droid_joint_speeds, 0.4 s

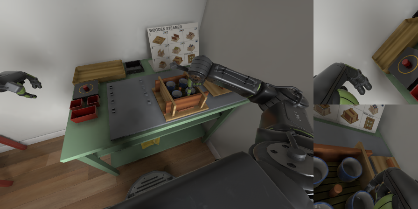R joints 58 63 -53 122 44 -106 88, 450 -343 110, -1 -1 -100, 70 -71 0, 36, tips 15 12 124, 15 80 125, 6 45 63, -10 43 56, -22 42 51. L joints 48 53 -22 100 48 -71 10, 592 359 194, 32 9 -94, -93 19 -30, 32, tips 15 -23 125, 24 -71 125, 6 -70 125, -10 -40 66, -22 -39 60. Torso joints 377. Base. Head -19 51. Camera 94 -25 520, 60 -21 -77, -33 -94 0

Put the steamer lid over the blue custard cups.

[0.01, 0.00, 0.01, 0.00, 0.01, -0.02, -0.01, 0.61, 0.000, 0.000, 0.000, 0.000, 0.000, 0.000, 0.000, -0.005, 0.019, 0.000, -0.004, 0.014, -0.001, -0.003, 0.010, 0.00, 0.00, 0.00, 0.00, 0.00, 0.00, 0.00, 0.66, 0.000, 0.000, 0.000, 0.000, 0.000, 0.000, 0.000, 0.000, 0.000, 0.000, 0.000, 0.000, 0.000, 0.000, 0.000, 0.000, 0.000, 0.000, 0.000, 0.00, 0.00]
